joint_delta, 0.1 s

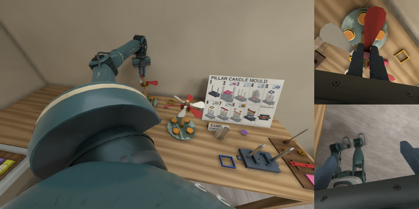R joints -18 141 39 85 -43 102 -154, 411 -301 1296, 0 0 -100, 0 -100 0, 110. L joints 66 86 -53 52 -101 98 -131, 320 733 1032, 0 4 -100, 100 -10 0, 12. Torso joints 424. Base. Head 61 41. Camera 70 74 1361, 37 66 -65, 87 -49 0

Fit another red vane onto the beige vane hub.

L489507496507524491504496 B500500500
